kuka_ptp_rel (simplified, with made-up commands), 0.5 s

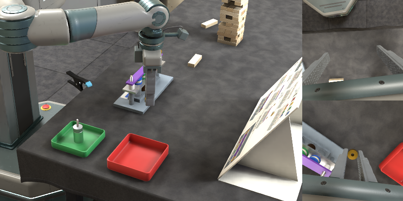R joints 94 53 -93 97 -87 90 21, 623 -354 74, -1 0 -100, 39 -92 0, 26. L joints 96 38 -79 128 -77 98 -89, 456 147 151, 0 0 -100, 0 100 0, 128. Torso joints 537. Camera 1017 -1491 843, -27 79 -54, 94 34 2

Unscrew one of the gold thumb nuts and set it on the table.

R: PTP_REL {A1 -3.68, A2 -0.83, A3 -0.52, A4 -3.16, A5 -2.39, A6 -3.36, A7 45.36}
R: GRIP(0.0)
L: PTP_REL {A1 -0.02, A2 0.03, A3 -0.12, A4 0.02, A5 -0.09, A6 -0.10, A7 -0.03}
